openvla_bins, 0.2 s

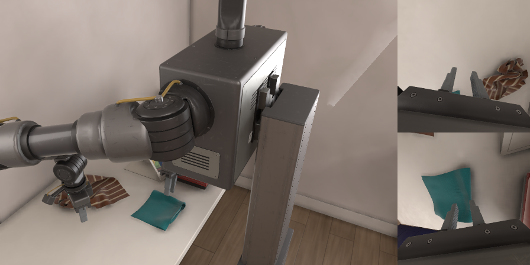R -112 222 1358, -17 95 25, 40 -16 90, 27. L -375 259 1137, -5 79 61, -55 -54 64, 34. Base. Camera 977, 2 -84 -54

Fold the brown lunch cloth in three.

109 111 124 136 141 130 64 120 111 162 153 126 138 78 128 128 128
